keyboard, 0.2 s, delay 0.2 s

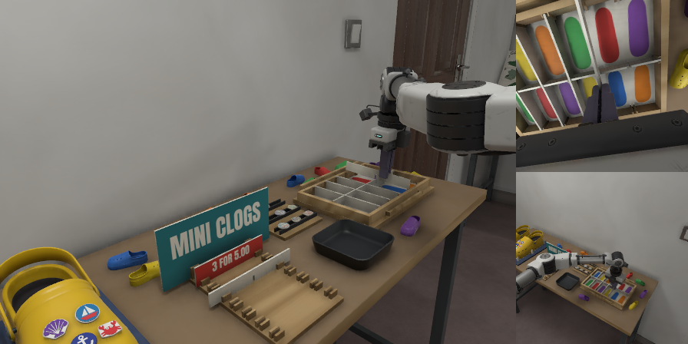R 308 324 880, -3 100 3, 72 0 69, 2. Base. Camera 385, -1 33 94, 100 3 0

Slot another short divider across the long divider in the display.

> f3 k1 l1 x2
